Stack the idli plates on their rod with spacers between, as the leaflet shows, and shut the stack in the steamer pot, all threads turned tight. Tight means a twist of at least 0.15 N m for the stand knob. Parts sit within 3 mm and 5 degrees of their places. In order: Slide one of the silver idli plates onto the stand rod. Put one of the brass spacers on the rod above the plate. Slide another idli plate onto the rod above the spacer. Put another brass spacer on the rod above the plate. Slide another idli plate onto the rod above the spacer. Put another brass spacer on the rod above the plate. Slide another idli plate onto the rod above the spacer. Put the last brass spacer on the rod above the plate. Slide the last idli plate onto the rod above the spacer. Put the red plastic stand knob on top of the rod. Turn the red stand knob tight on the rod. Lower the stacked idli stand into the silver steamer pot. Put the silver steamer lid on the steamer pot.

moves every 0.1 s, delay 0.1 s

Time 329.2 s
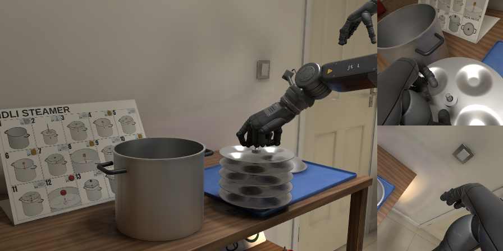C510 R648487592500600500435500576096t515488623i521606624m504606625r487607622l472604602e720479613 L546558488493594534598500520023t516479607i516426608m507456572r490460562l479461556e629499422

L502490495t500499500r500500502l500500502
Lr500500502
Lr500500502
hold
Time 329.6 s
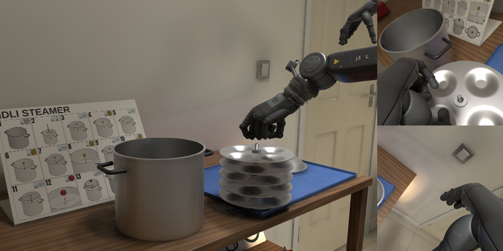C510 R649487592500600500435500576096t515488623i521606624m504606625r487607622l472604602e720479613 L546554485494594533598500520021t516478607i517428608m507456574r490460565l479461559e632497421

hold
hold
L501499501
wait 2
Lt500501501i500499502m500500501
L501499501t501505508i500492510m499499512
Lt503517516i501480516m498486535
Lt500527515i505472513m499463546
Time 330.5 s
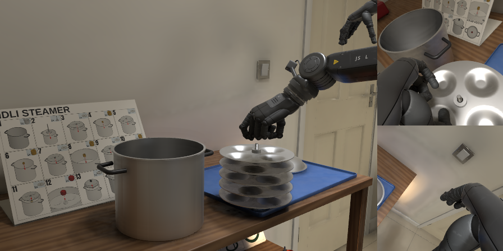C510 R649487592500600500435500576096t515488623i521606624m504606625r487607622l472604602e720479613 L546554485494594533598500520023t517479609i516425612m506457578r490460566l479461559e631497421

Lt500527507m501443535
Lt498517501i506492500m502454515
Lt498507499i503496499m501473502
Lt498503499
